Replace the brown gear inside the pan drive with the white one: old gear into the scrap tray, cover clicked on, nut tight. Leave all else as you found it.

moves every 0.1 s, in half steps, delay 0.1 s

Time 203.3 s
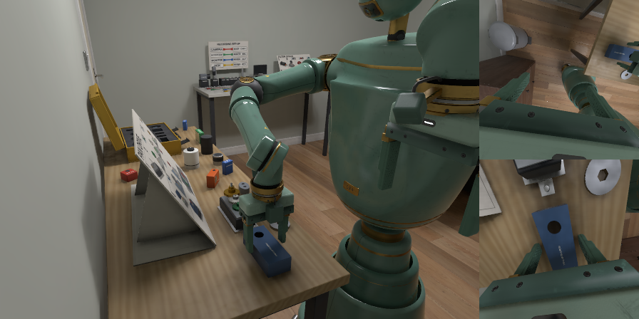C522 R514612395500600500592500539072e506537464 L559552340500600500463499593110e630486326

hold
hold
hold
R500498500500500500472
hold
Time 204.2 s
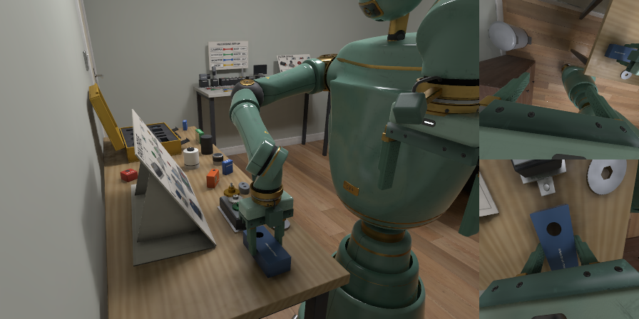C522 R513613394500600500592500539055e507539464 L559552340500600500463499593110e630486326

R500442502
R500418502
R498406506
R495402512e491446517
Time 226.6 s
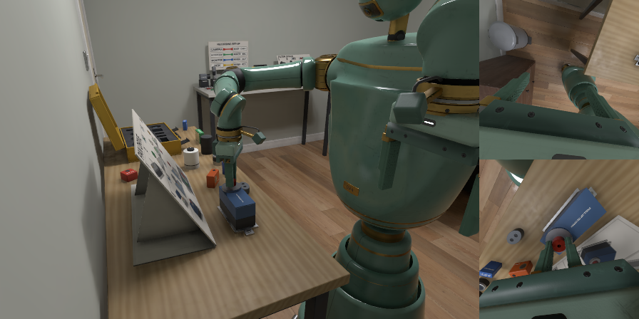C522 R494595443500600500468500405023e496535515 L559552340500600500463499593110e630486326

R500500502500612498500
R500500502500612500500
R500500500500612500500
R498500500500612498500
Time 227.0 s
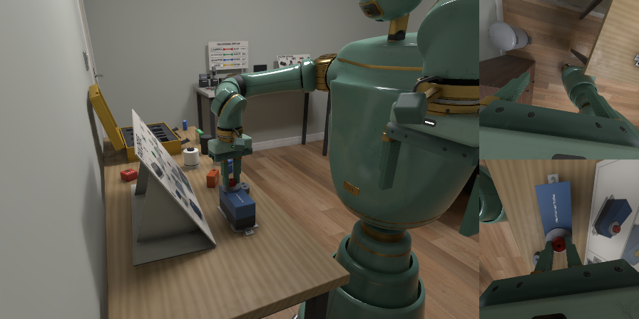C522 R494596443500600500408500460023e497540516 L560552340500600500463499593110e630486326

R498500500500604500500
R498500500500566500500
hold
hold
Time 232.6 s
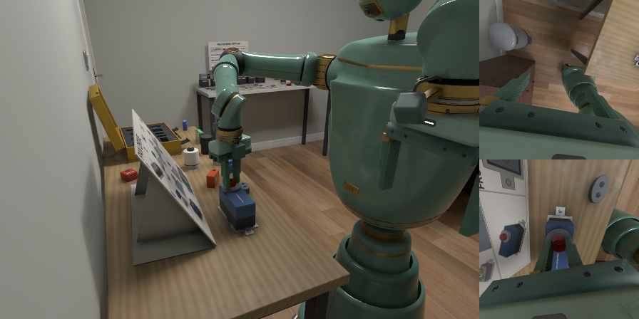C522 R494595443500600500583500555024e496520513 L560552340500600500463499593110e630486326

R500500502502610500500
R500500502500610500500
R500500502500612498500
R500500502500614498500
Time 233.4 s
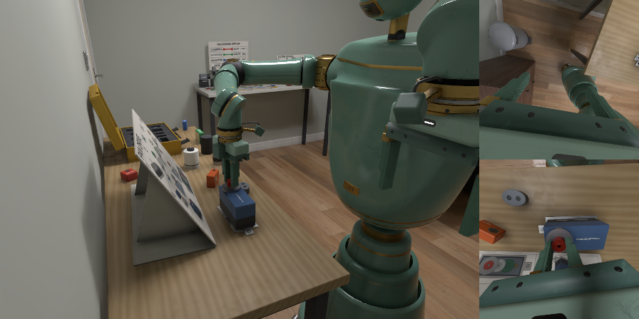C522 R494596443500600500547500412024e496529514 L559552340500600500463499593110e630486326

R498500502500612500500
R498500500500612498500
R498500500500610498500
R498500500500612500500
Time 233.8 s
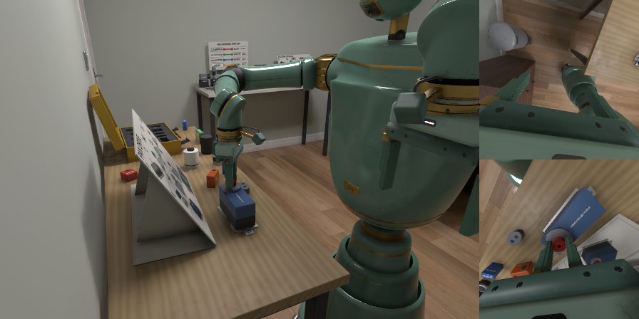C522 R494596443501600500465500406024e496534515 L560552340500600500463499593110e630486326

R498500500500612500500
R498498500500612500500
R498498500500610500500
R498498500500610500500
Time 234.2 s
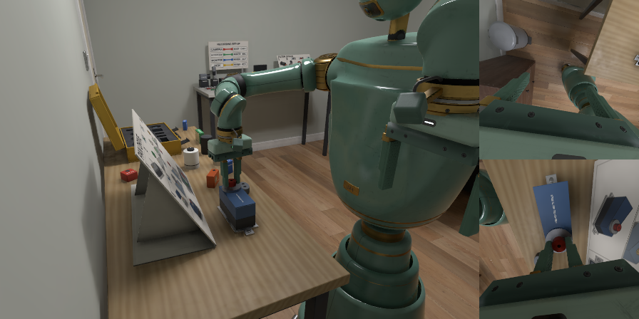C522 R494596443500600500407500463024e497540515 L560552340500600500463499593110e630486326

R498498500500604500500
R498498500500564500500
R498498500500524500500
hold
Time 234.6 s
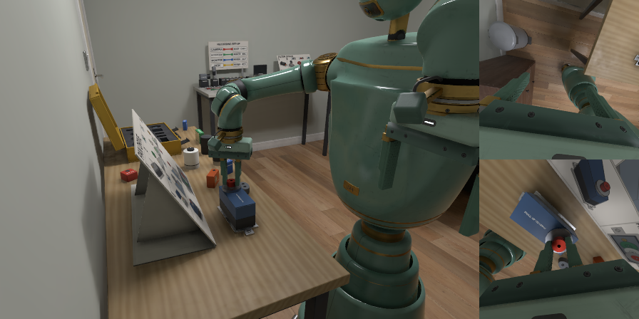C522 R494596443500600500402500522024e498545515 L560552340500600500463499593110e630486326

hold
R500500500500500500500
hold
hold
hold
R500500500500500500500
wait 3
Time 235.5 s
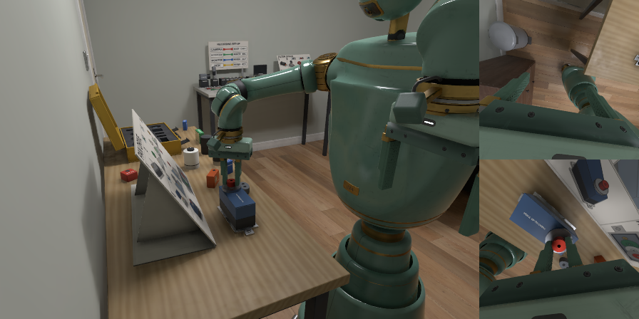C522 R494596443500600500403500524024e498545515 L559552340500600500463499593110e630486326

R500500500500500500510
R500498500500498500500
R500498500500490500500
R500498500500452500500
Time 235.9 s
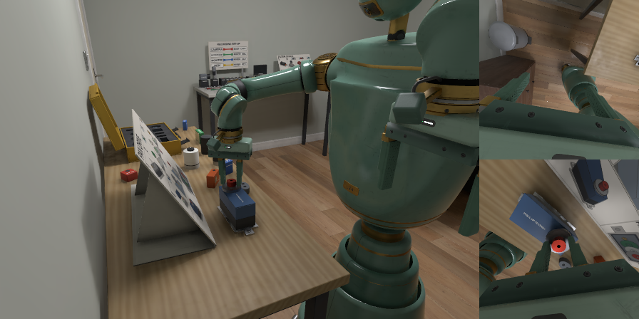C522 R494596443500600500402500522034e498545515 L559552340500600500463499593110e630486326

R500500500500412500500
R500498502500392500500
R502498502500388500500
R502498500500388500500
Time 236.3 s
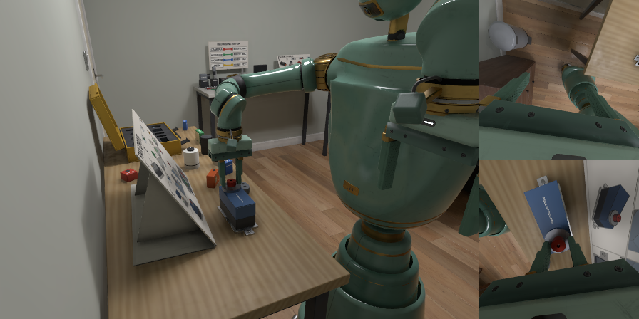C522 R493596443500600500409500459034e497541515 L559552340500600500463499593110e630486326

R500498500500388500500
R500498500500388500500
R502500500498390500500
R502500500498390500500
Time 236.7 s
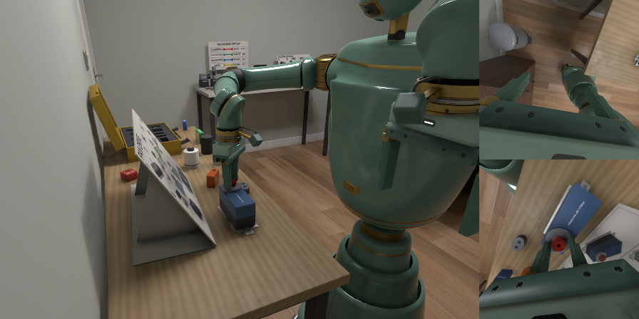C522 R494596443501600500470501405034e496535515 L559552340500600500463499593110e630486326

R500498500500388502500
R500498500500388502500
R502500500500388500500
R502500502500390500500
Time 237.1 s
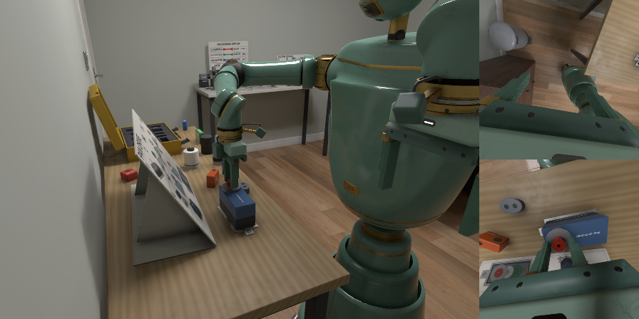C522 R494596443500600501551500414034e496530514 L559552340500600500463499593110e630486326

R500498502500390500500
R500498500498390500500
R500498500498390500500
R502498500500390500500
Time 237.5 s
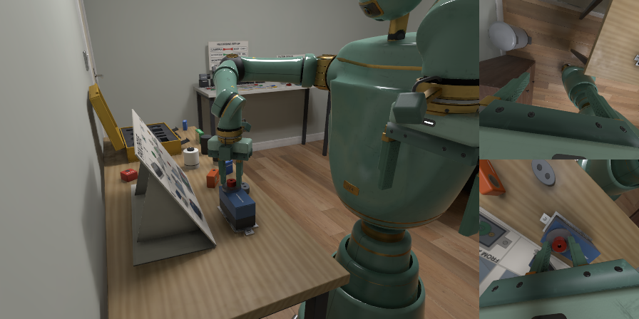C522 R493596443500600500598500480034e496525513 L559552340500600500463499593110e630486326

R502500500500390500500
R500500500500390500500
R500498500500388500500
R500498500500388500500
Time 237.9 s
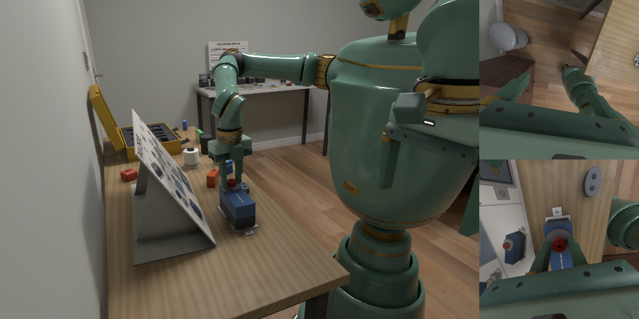C522 R493596443500600500581500559034e496521512 L559552340500600500463499593110e630486326

R502500502498390500500
R502500502498390500500
R500498500500388500500
R500498500500390500500
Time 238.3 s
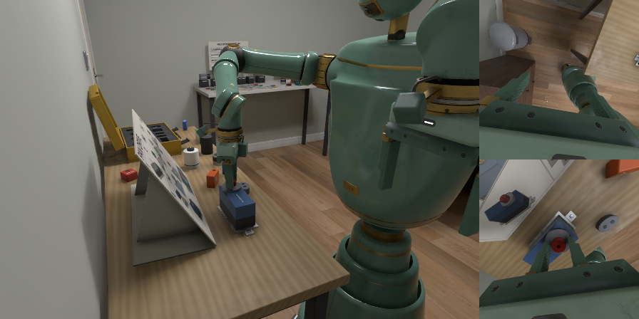C522 R493596443500600500511500599034e496517512 L559552340500600500463499593110e630486326

R502500500500390500500
R502500500500388502500
R502498500500396502500
R500498500500434500500
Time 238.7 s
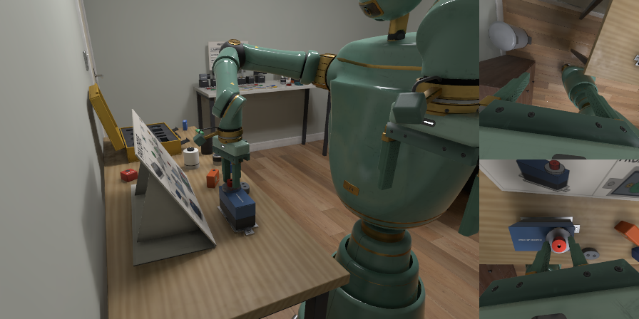C522 R494596443499600500434500575034e497514510 L559552340500600500463499593110e630486326

hold
hold
hold
R502500500500500500465
hold
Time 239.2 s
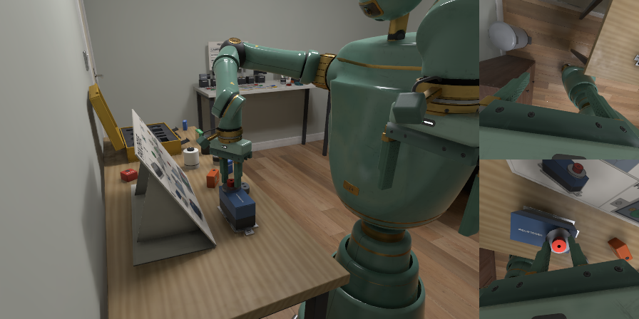C522 R493596443500600500421500561034e497513510 L559552340500600500463499593110e630486326

hold
hold
R500498500500526500500
R500498500500570500500
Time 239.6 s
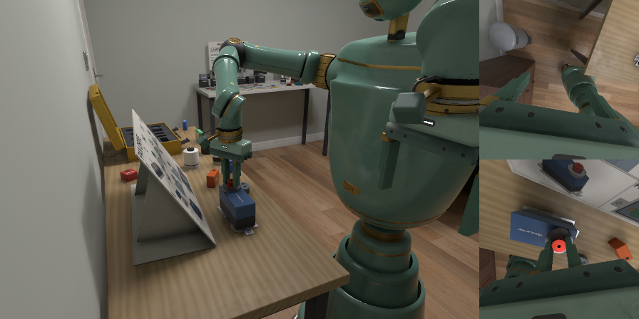C522 R493596443500600500421500561024e497513510 L559552340500600500463499593110e630486326

R500498500500600500500
R500498500500610500500
R500498500500610500500
R500498500500612500500
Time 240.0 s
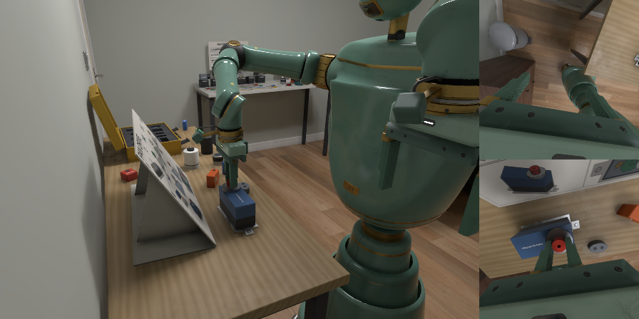C522 R493596443500600500474500597024e496515511 L559552340500600500463499593110e630486326

R500498500500612500500
R500498500500610500500
R500498500500612500500
R500498500500610500500
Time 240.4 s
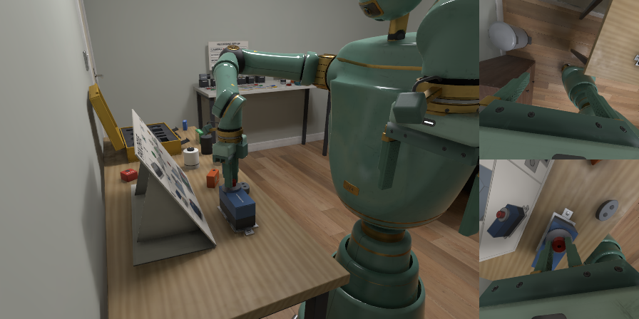C522 R494596443500600500554500584024e496519512 L559552340500600500463499593110e630486326

R500498500500612500500
R500498500500610500500
R500498500500610500500
R500498500500610500500
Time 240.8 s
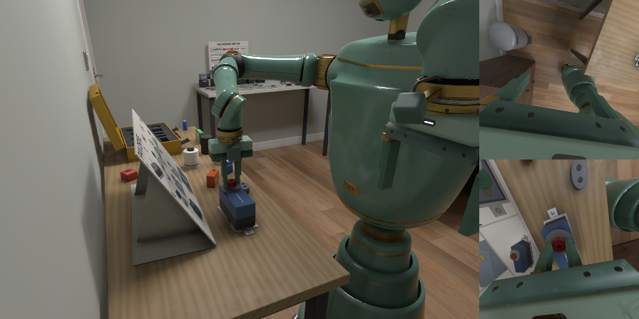C522 R494596443500600501599500516024e496523513 L559552340500600500463499593110e630486326

R500498500500612500500
R500498500500612500500
R500498500500612500500
R500498500500610500500
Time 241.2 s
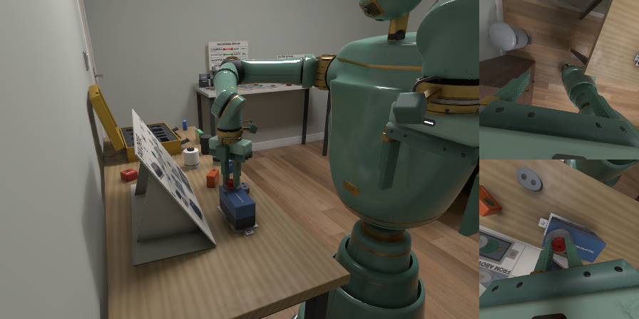C522 R494596443500600501578500437023e496527514 L559552340500600500463499593110e630486326

R500498500500612500500
R500498500500610500500
R500498500500610500500e502518504
R500498500500612500500
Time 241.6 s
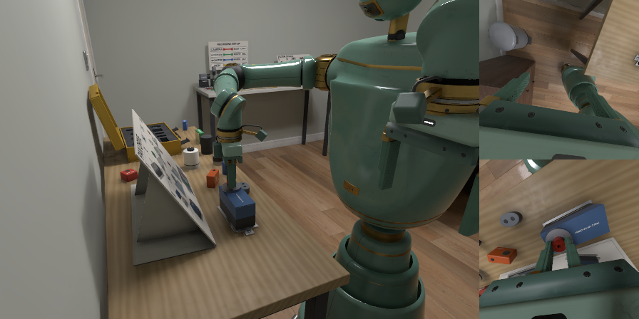C522 R494596443500600500507500400023e496533515 L559552340500600500463499593110e630486326

R500498500500612500500
R500498500500610500500
R500498500500610500500
R500498500498610500500
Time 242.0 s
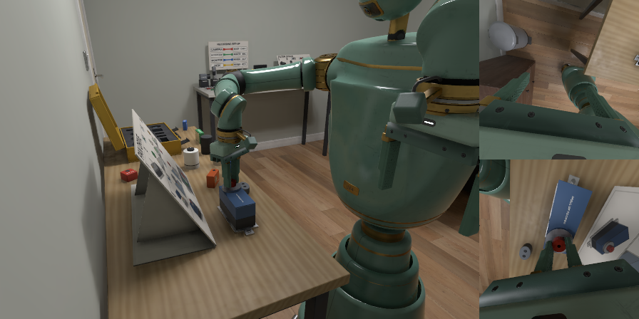C522 R494596443500600500430500429023e497538515 L559552340500600500463499593110e630486326

R498498500498612500500
R498498500500612500500
R498498500500586500500
R498498500498540500500
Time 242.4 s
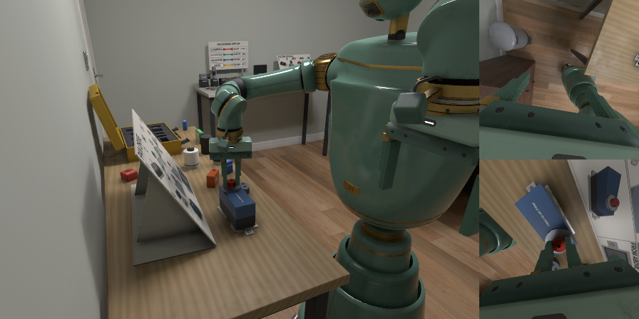C522 R494596443500600500400500504023e498544515 L560552340500600500463499593110e630486326

R498498500500512500500
hold
hold
R500500500500500500500
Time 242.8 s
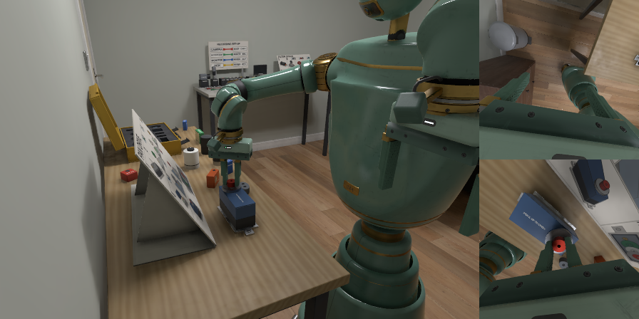C522 R494596443500600500403500523023e498545515 L560552340500600500463499593110e630486325

hold
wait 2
R500500500500500500500
hold
hold
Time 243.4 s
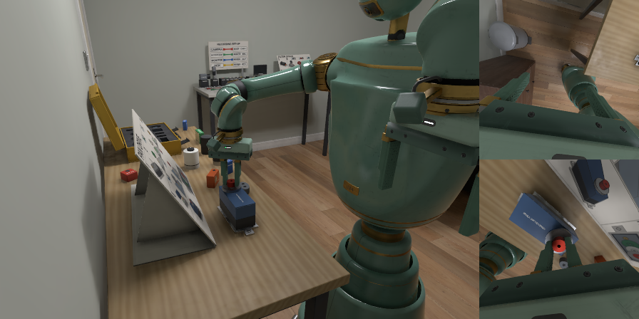C522 R494596443500600500403500524023e498545515 L559552340500600500463499593110e630486326

hold
R500500500500498500512
R500498500
R500498500500496500500
hold
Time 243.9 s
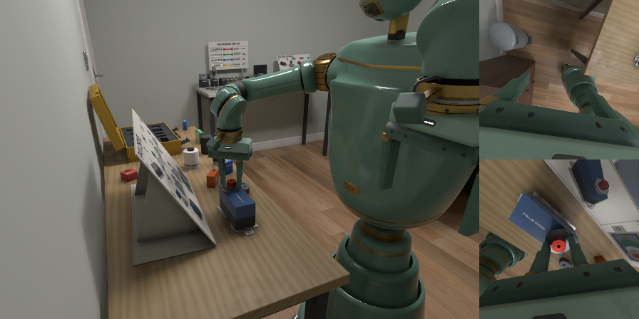C522 R494596443500600500403500524035e498545515 L559552340500600500463499593110e630486326

R502500502500488500500
R502500502500448500500
R500498500498408500500
R500498500498392500500
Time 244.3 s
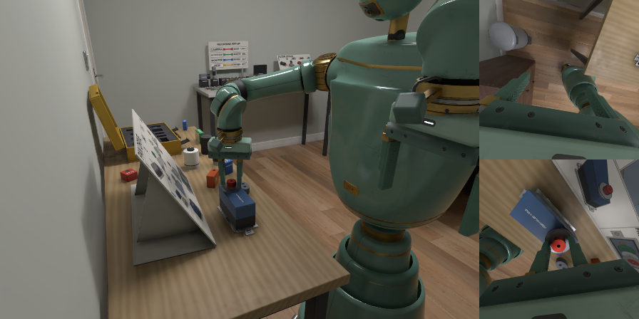C522 R494596443500600500400500506035e498544515 L559552340500600500463499593110e630486325

R502498500500390502500
R502498500500388502500
R502498500500388500500
R500500500500388500500
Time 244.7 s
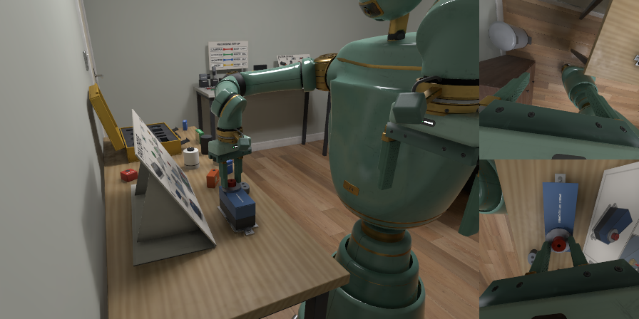C522 R494596443500600500427500431035e497538515 L559552340500600500463499593110e630486326

R500500500500388500500
R502498500500390500500
R502498500498390502500
R502498500498390502500
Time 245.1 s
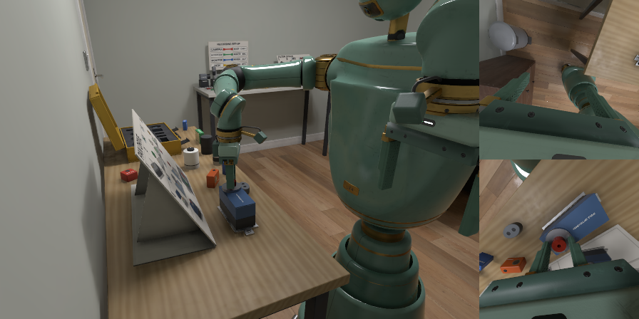C522 R494596443501600501503501400035e496532515 L559552340500600500463499593110e630486326

R500500502500390500500
R500500500500388500500
R500498500500390500500
R502498502500390500500
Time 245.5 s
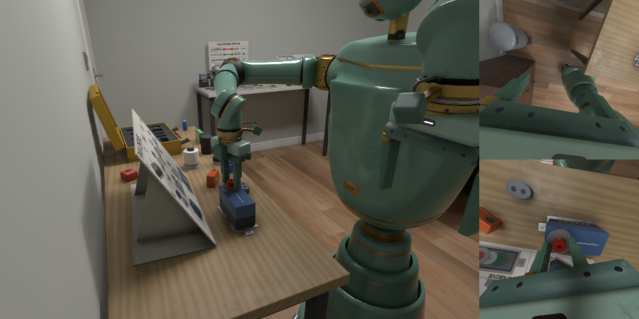C522 R494596443500600500576500435035e496527514 L559552340500600500463499593110e630486326

R502498502500388500500
R502498500498390500500
R500500500498390500500
R500500500500388502500
